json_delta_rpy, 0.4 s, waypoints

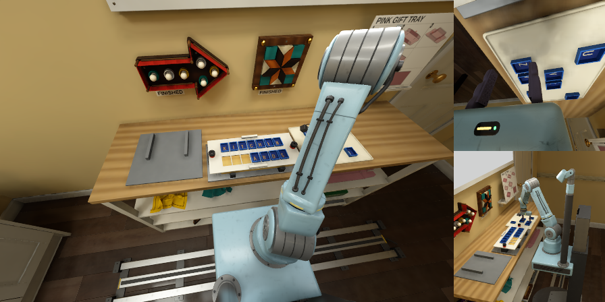R 396 -292 81, -1 0 -100, 100 0 -1, 57. Base. Camera 13 175 614, 59 -8 -80, -13 -99 0

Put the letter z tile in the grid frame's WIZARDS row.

{"arm": {"position": {"x": -0.3, "y": -43.4, "z": -31.3}, "rotation": {"roll": -0.2, "pitch": -0.2, "yaw": -0.1}}, "base": {"forward": 0.0, "left": -0.2, "turn_left": 0.0}}
